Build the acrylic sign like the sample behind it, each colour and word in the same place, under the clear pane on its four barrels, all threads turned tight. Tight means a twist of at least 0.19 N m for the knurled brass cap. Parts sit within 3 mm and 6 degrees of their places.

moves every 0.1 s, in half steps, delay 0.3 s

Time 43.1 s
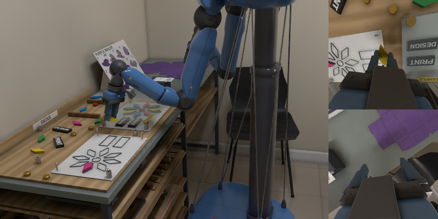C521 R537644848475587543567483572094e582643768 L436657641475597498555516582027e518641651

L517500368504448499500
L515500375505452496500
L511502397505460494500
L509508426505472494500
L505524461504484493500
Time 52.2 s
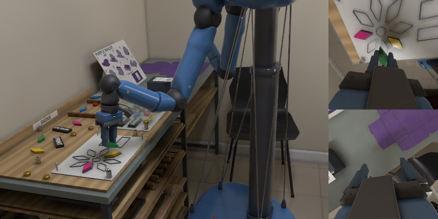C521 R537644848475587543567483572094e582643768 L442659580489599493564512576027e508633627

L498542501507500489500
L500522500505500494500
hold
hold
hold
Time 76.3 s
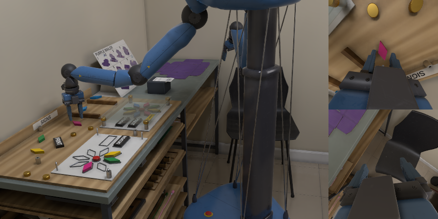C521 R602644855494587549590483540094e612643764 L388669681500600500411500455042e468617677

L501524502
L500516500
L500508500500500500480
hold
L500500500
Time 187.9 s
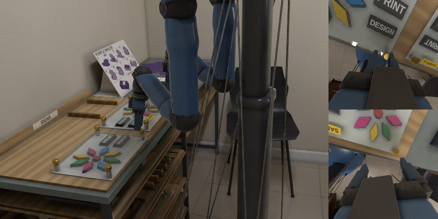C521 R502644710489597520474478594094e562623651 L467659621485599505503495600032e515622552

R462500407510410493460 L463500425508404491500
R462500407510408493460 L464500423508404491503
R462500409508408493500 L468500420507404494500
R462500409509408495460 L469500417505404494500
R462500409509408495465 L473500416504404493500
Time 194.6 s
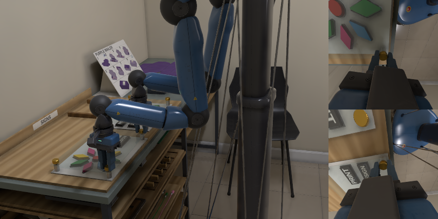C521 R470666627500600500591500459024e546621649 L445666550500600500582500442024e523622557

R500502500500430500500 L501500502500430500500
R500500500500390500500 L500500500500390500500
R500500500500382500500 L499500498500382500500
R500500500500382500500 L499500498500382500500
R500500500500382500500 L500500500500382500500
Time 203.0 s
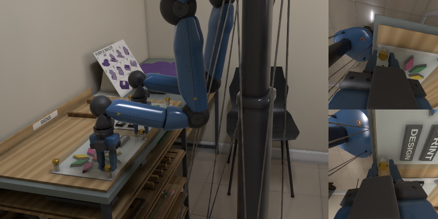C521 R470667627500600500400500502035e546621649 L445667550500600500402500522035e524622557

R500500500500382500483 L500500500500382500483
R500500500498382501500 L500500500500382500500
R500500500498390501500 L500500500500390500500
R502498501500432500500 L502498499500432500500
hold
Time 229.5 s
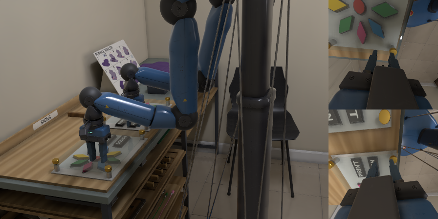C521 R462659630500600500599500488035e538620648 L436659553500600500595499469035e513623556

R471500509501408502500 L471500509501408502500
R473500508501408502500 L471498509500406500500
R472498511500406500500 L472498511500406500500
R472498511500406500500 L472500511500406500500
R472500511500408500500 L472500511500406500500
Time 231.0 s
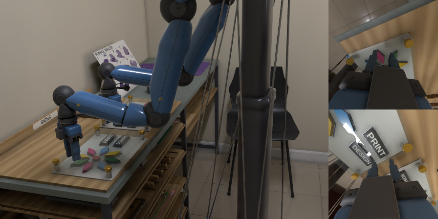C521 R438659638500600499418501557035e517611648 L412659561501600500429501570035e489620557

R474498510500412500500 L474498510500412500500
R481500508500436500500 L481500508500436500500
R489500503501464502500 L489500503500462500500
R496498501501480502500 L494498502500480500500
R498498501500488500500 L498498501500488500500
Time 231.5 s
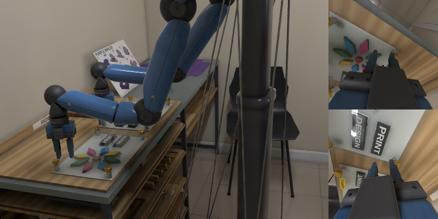C521 R430659640501600500403500474035e509607648 L404659564501600500400501490035e482617558

R498498501500494500500
R500500500
hold
hold
hold
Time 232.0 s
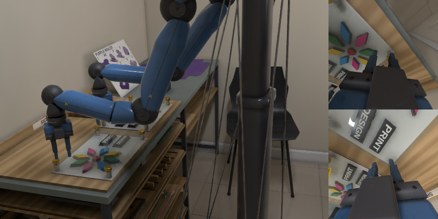C521 R428659641500600500411500455035e508606648 L403659564501600500405501470035e480617558

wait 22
L500500500500498500500
hold
R500498500500498500500
L500498500
hold
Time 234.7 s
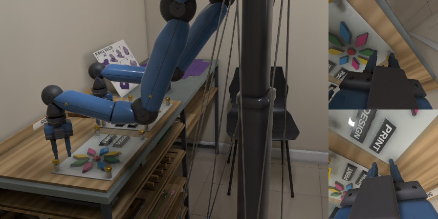C521 R428660641500600500411500455035e508606648 L403660564501600500405501469035e480617558

hold
R500500500 L500500500501498502500
R500500500500498500500
R500500500500496500500 L500500500500498500500
R498500501500496500500 L498498501500496500500
R496498501500492500500 L496498501500490500500
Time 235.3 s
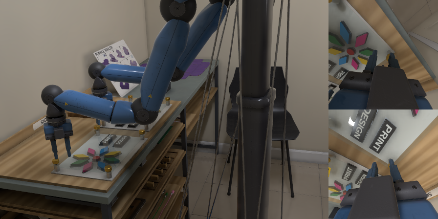C521 R428659641500600500411500454035e508606648 L402659564500600501405500469035e480617558

R493498504500476500500 L493500504500476500500
R489500505500458500500 L487500506500458500500
R481500508500436500500 L479500506500436500500
R474500510500418500500 L473498508500418500500
R473500508500418500500 L476500509500416500500
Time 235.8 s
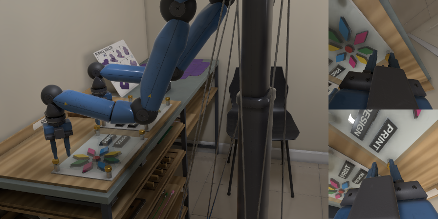C521 R427659641500600500416500445035e507605648 L402659565500600501409500459035e480616558

R477500507500426500500 L478500509500426500500
R485498505500450500500 L485500505500450500500
R492498502500474500500 L492498502500474500500
R498500501501490502500 L500498500500488500500
hold
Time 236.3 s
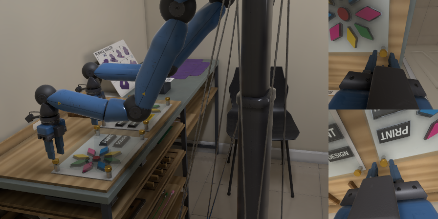C521 R421660643501600500470500405035e500600649 L395660567500600501456500410035e474614559

R502498499500500500500
L500500500
R500502500 L500502500
R502512499498500501500 L500512500
R502520499 L502522501498500501500
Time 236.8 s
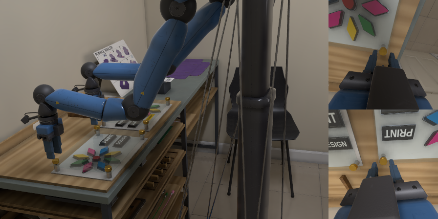C521 R420659644500600500482500402035e499599649 L394659567500600501468500405035e473613560

R502524501 L502524501
R501522502 L502522501
R500516500 L500516500
R500510500500500500483 L500510500500502500483
hold
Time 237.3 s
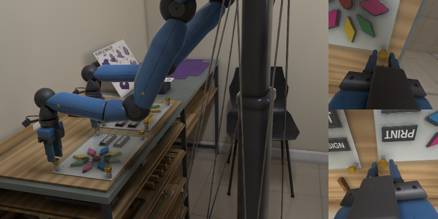C521 R420663644500600499482500402035e500599649 L394663567500600500467500405035e474614560

L500500500500500500500
hold
hold
hold
R502500499500508500500 L500500500500508500493
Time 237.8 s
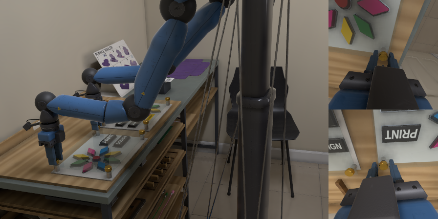C521 R420666644500600499482500402035e499599649 L394666567500600500467500406024e474614560

R502500499500550500492 L500500500500550500504
R500500500500594500500 L500500500500594500500
R500500500500614500500 L500500500500612500500
R500500500500616500500 L500500500500616500500
R502502499500618500500 L500500500500618500500
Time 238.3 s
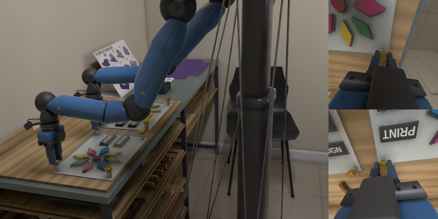C521 R420666644500600499467499406024e499599649 L394666567500600500452500412024e474614560

R502502501500618500500 L500500500499618498500
R502502501499618498500 L501500502499618498500
R502502501499618498500 L501502502500618500500
R502502501500618500500 L502502499500618500500
R502502501499618498500 L502502499500618500500
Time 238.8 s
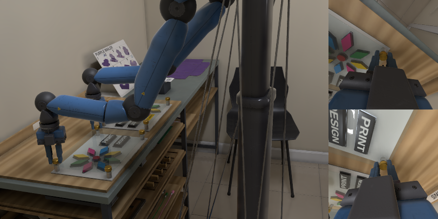C521 R420666644499600500401499487024e500600649 L394666567500600500400500502024e474614560

R502502501499618498500 L502502499500618500500
R502502501500618500500 L502502499499618498500
R502502501500618500500 L502502499499618498500
R502502501499616498500 L502502499500618500500
R504502501499616498500 L502502499500618500500
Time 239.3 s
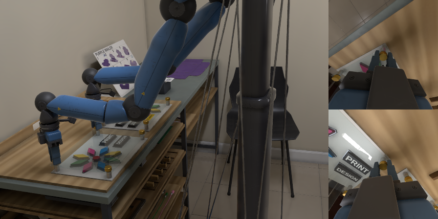C521 R420666644499600500445500584024e500600649 L394666567500600500459500591024e474614560

R504502501500618500500 L502502499498618501500
R504502499500618500500 L502502499498616501500
R504502499498618501500 L502502499500618500500
R504502499498618501500 L502502499500618500500
R504502499498618499500 L502502499498618501500
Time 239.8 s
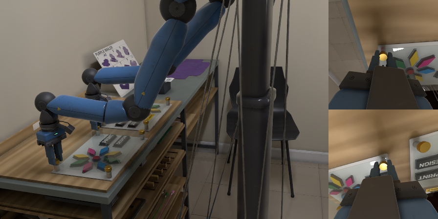C521 R420666644499600501551500586024e500599649 L394666567500600500564500577024e474614560

R502502499499616498500 L500502500498618501500
R502502499500616500500 L500502500500618500500
R502502499500618500500 L500502500500616500500
R502502499500618500511 L500502500500616500511
R502502499500618500500 L500502500500618500500
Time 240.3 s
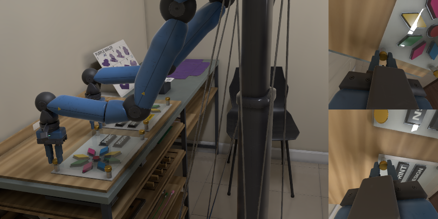C521 R420666644500600501600500492024e499599649 L394666567500600500597500476024e474614560

R502502499500602500500 L500502500500602500500
R502502499500518500500 L500502500500520500500
R499500498500430500500 L500502500500430500500
R498498499500390500500 L500500500500390500500
R500498500500382500500 L500498500500382500500
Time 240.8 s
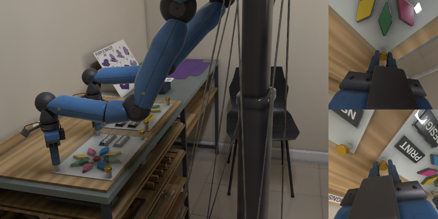C521 R420666644500600501541500409035e499599649 L394666567500600500526500403024e474614560

R500498500500382500500 L502498499500382500500
R500500500500380500500 L502498499500382500500
R500500500500382500500 L500500500500382500500
R500500500500382500500 L500500500500382500500
R500498500500382500500 L500498500500382500500
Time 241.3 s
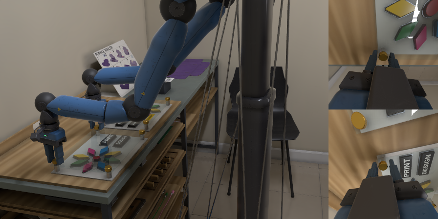C521 R420666644500600501597500476035e500599649 L394667567500600500592500461035e474614560

R500498500500382500500 L500498500500382500500
R502500499500382500500 L500500500500382500500
R502500499500382500500 L500500500500382500500
R500500500500382500500 L500500500500382500500
R500500500500382500500 L502500499500382500500
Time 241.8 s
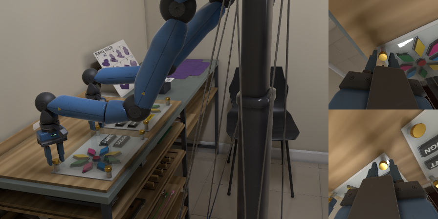C521 R420666644499600500563500577035e500600649 L394666567500600500575500566035e474614560

R500500500500382500500 L502500499500382500500
R500498500502382499500 L500498500500380500500
R500498500501382502500 L500498500501382502500
R502500499500382500500 L500500500501382502500
R502500501500382500500 L502500499500382500500
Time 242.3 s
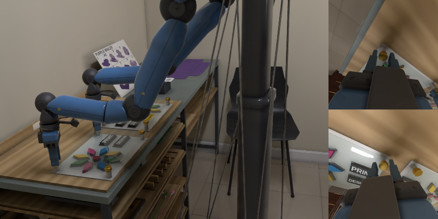C521 R420667644500600499458500591035e500600649 L394667567500600499473501596035e474614560

R500498500500382500500 L500498500500382500500
R500500500501382502500 L500500500500382500500
R500500500501382502500 L500500500500382500500
R500500500500382500500 L500500500501382502500
R500498500500382500483 L500498500501382502484
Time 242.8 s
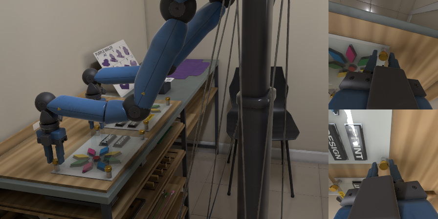C521 R420666644500600499400500502035e500599649 L394666567500600499402500518035e474614560

R500498500500382500500 L502500499500382500500
R500500500501390502500 L500498500500390500500
R500500500501432502500 L500500500500432500500
R502500499500476500500 L500498500500476500500
hold
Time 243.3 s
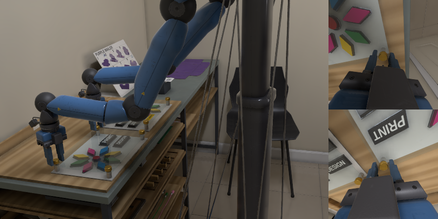C521 R420666644500600499455500411035e499599649 L394667567500600500441500419034e474614560

L500498500500500500492
R502498499500500500493
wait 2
R502500499500550500500 L500498500500550500500
R502500499500600500500 L500498500501600502500
R502500499500618500500 L500500500501616502500
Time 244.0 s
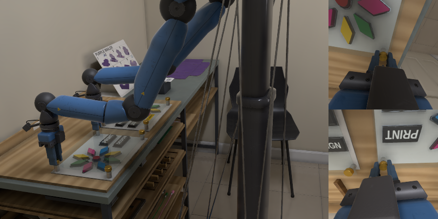C521 R420667644500600500484500401024e500599649 L394667567500600500468500405024e474614560

R502500499500618500500 L500500500500618500500
R502500499500618500500 L500500500500618500500
R502500501499618498500 L501500502500618500500
R502500501499618498500 L501500502500618500500
R502500501500618500500 L501500502500618500500
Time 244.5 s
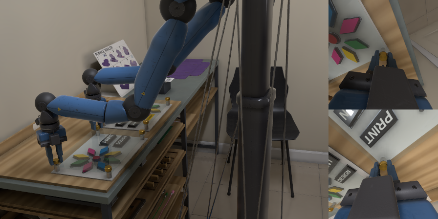C521 R420667644499600500417499444024e500600649 L394667567500600500409500458024e474614560

R502500501500618500500 L501500502500618500500
R502500501500618500500 L502500501500620500500
R502500501500618500500 L502500501500618500500
R502500501499618498500 L502500501500618500500
R502500501499618498500 L502500501500618500500
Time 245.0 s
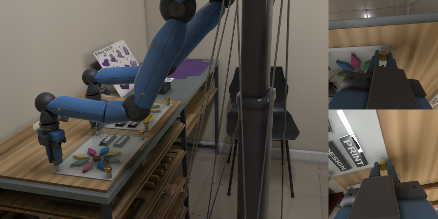C521 R420667644499600500413499550024e500600649 L394667567500600500423500563024e474614560

R502500501500618500500 L502500501500618500500
R502500499500618500500 L502500501500618500500
R502500499500620500500 L502500499500618500500
R502500499500620500500 L502500499500618500500
R502500501500618500500 L502500499500618500500
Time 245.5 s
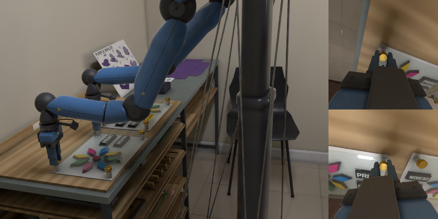C521 R420667644500600500507500600024e499599649 L394667567500600500524500597024e474614560

R502500501500618500500 L502500499500618500500
R502500501500618500500 L502500499500618500500
R502500499500618500500 L502498499500618500500
R502500499500618500500 L502498499500618500500
R502500499500618500500 L502498499500618500500
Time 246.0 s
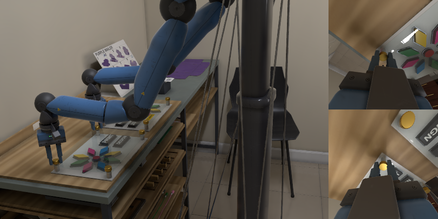C521 R420667644500600500593500536024e499599649 L394667567500600500598500521024e474614560

R502500499500618500511 L500498500500618500511
R502498499500618500500 L500498500500618500500
R502498499500602500500 L500498500500602500500
R502498499500520500500 L500498500500520500500
R502498499500430500500 L502500499500430500500
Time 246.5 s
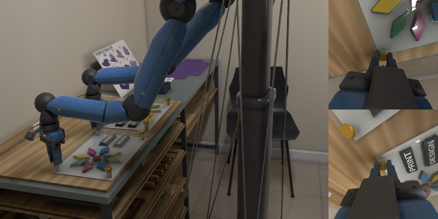C521 R420667644500600500573500432024e499599649 L394667567501600500562500421024e474614560

R502498499500388500500 L502500499500388500500
R500498500500382500500 L502500499500382500500
R500500500500382500500 L500498500500382500500
R500500500500382500500 L500500500500382500500
R500500500500382500500 L500500500500382500500
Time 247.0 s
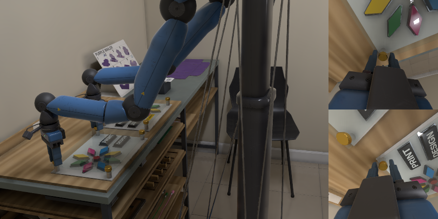C521 R420667644500600500577500436035e499599649 L394667567501600500566500425035e474614560

R500498500500382500500 L500500500500382500500
R500498500500382500500 L500498500500382500500
R500500500500382500500 L500498500500382500500
R500500500500382500500 L500500500500382500500
R500500500500382500500 L500500500500382500500
